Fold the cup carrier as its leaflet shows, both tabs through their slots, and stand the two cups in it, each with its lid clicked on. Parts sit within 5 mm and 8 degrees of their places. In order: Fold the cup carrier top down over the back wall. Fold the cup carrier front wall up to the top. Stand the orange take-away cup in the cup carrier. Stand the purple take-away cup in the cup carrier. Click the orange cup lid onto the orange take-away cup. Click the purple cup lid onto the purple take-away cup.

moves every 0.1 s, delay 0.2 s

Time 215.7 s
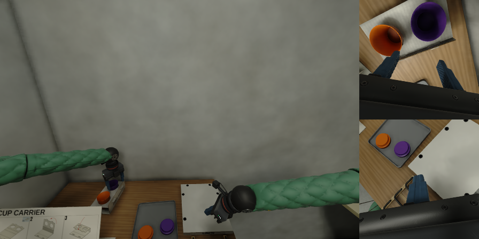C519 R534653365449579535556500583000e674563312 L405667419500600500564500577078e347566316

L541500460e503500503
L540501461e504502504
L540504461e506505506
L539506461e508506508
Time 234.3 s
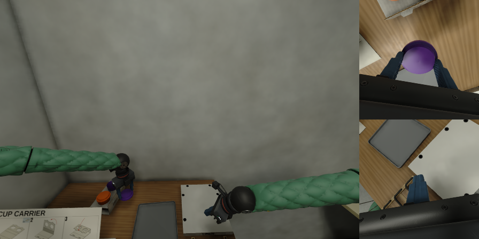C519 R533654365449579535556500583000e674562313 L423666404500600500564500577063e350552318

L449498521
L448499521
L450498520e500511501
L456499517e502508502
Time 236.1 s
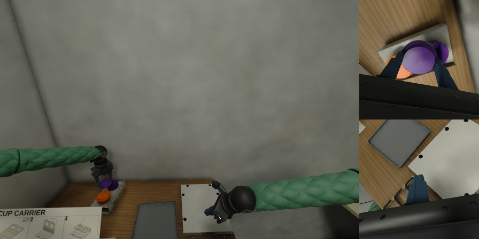C519 R534654365449579535556500583000e674563313 L385666426500600500563500577063e347559316

L506512507
L502511501e513513511
L498510498e510511508
L499510499e511512509
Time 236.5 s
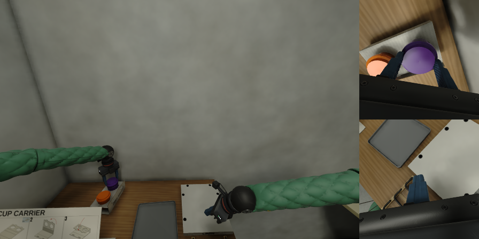C519 R533654364449579535556500583000e674563312 L390671432500600499563500577063e353564321

L499511499
L499511499
L499511498
L499510498
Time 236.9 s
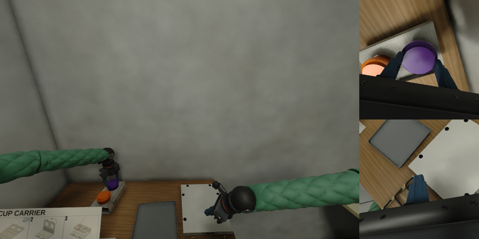C519 R534654365449579535556500583000e674563313 L390675433500600500563500577063e355565323

L499503498
L499494498
L500485498
L500479498
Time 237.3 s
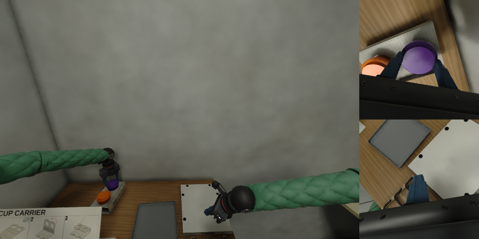C519 R533654366449579535556500583000e673563314 L390675434500600500563500577063e354566324

L500482498
hold
L500498498
hold
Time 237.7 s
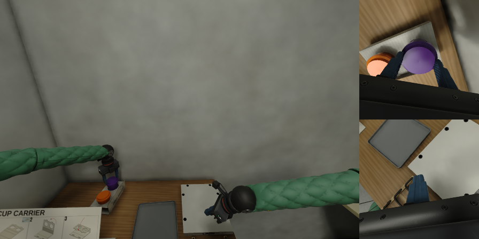C519 R534653364449579535556500583000e674563312 L390669432500600500563500577063e353562321

hold
hold
hold
L499498498
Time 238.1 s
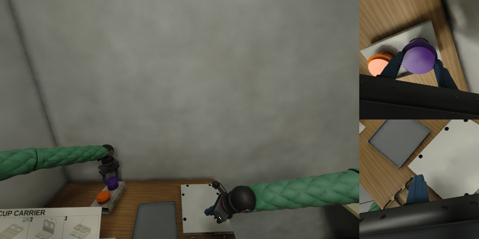C519 R534654365449579535556500583000e674563312 L390669433500600500563500577063e353563321

hold
hold
hold
L499506499e510507508
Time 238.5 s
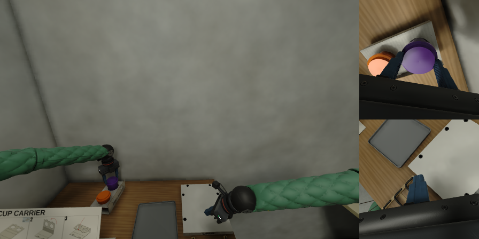C519 R534653365449579535556500583000e674563312 L390669433500600500563500577063e353563321

L499512499
L500513499
L499510498500499500513
hold
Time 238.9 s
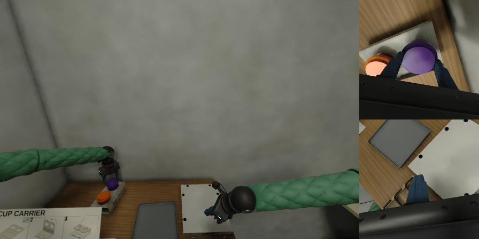C519 R534654365449579535556500583000e674563312 L390673433500600500563500577063e354564322

L499500499
hold
R499498499500500500540 L500498499
R499499499500500500540 L499493498
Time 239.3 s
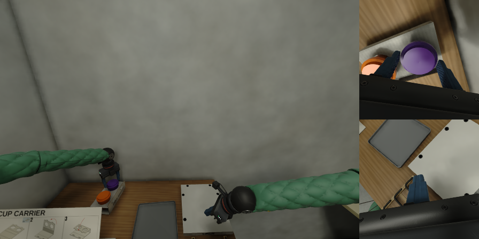C519 R534654365449579535556500583000e674563312 L390675433500600500563500578076e354565322

R499499499500500500540 L499484498
R499499498500500499540 L499470499
R499498498500500499526 L499458499e501484500
L500452499e502480501
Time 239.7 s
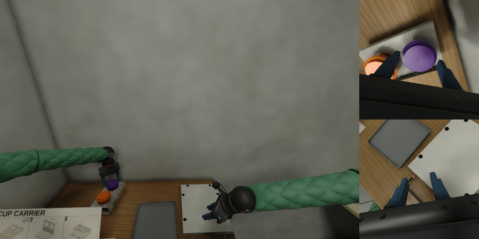C519 R534654365449579535556500583055e674563312 L390671432500600500563500578076e353564322

L500453499e503480501
L500463499e503488501
L499478498500500500500
L499490499
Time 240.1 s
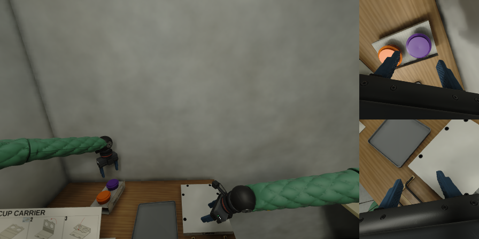C519 R533653365449579535556500583070e674562313 L391652433500600500563500578076e351554319

hold
L499499499
hold
hold
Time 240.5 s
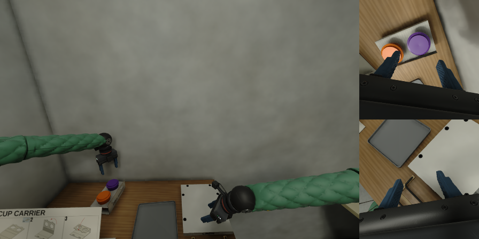C519 R533654365449579535556500583070e674563313 L390649433500600500563500578076e350552318

L499498498
L499498498
L499498498
L499498498
hold
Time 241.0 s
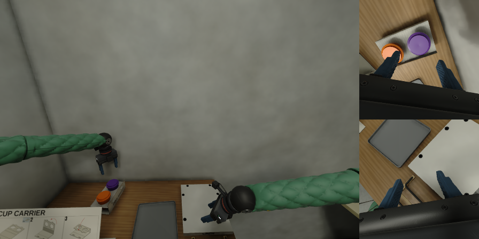C519 R533654365449579535556500583070e674562313 L390649433500600500563500578076e350552318

hold
hold
hold
hold
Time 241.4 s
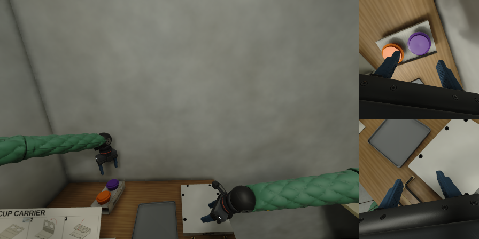C519 R533654365449579535556500583070e674562313 L390649432500600500563500578076e350552318

hold
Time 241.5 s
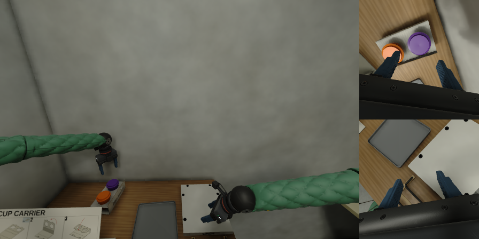C519 R533654365449579535556500583070e674562313 L390649432500600500563500578076e350552318

hold
hold
hold
hold
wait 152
done
